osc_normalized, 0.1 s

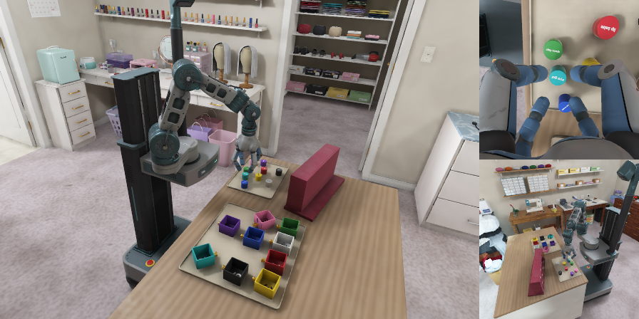R 348 69 73, 0 0 -100, 80 -60 0, 49, tips 0 -34 158, 34 0 157, 0 34 157, -34 0 157. Base. Camera 765 -961 744, -35 79 -50, 90 43 5

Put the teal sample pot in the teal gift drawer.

[-0.002, -0.003, -0.026, 0.000, 0.000, 0.000, 0.40, 0.000, 0.014, -0.002, -0.017, 0.000, 0.000, 0.000, -0.015, 0.001, 0.017, 0.000, 0.000, 0.000, 0.000, 0.000]
